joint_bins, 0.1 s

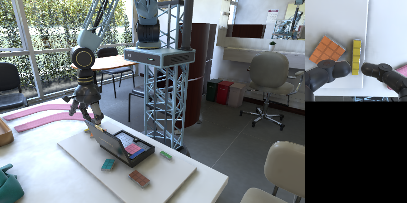R joints -45 47 -27 115 44 29 71, 594 231 46, -1 0 -100, 8 -100 0, 16, tips 0 -21 158, 30 124 158, 0 18 160, -30 123 158. Torso joints 562. Base. Camera 887 933 438, -63 -68 -38, -74 68 1

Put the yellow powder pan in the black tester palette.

129 129 129 128 128 128 128 27 128 128 128 128 128 128 128 128 128 128 128 128 128 128 128 128
